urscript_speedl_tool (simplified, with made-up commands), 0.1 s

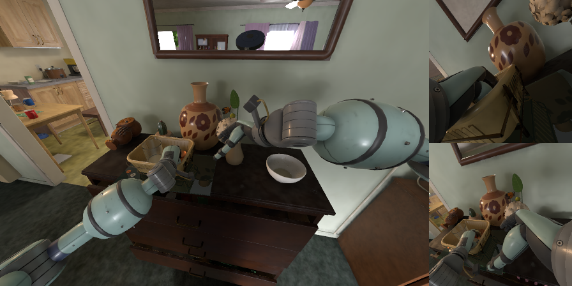R 18 236 350, -69 72 12, 17 0 99, 87, tips 15 -4 124, 21 98 126, 4 98 126, -13 98 121. L -159 403 485, -7 81 58, 10 58 -81, 16, tips 15 -31 124, 24 -62 125, 6 -62 125, -10 -41 59. Camera 458, 0 54 84, 100 0 0

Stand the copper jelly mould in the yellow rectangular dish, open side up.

right: speedl(in_tool([0.000, 0.000, 0.000, 0.00, 0.00, 0.00]), a=5)
right: rq_move(23)
right: set_thumb([0.000, 0.000, 0.000])
right: set_index([0.000, 0.000, 0.000])
right: set_middle([0.000, 0.000, 0.000])
right: set_ring([0.000, 0.000, 0.000])
left: speedl(in_tool([0.006, 0.002, -0.024, 0.00, 0.00, 0.00]), a=5)
left: rq_move(213)
left: set_thumb([0.000, 0.000, 0.000])
left: set_index([0.000, 0.000, 0.000])
left: set_middle([0.000, 0.000, 0.000])
left: set_ring([0.000, -0.001, 0.027])
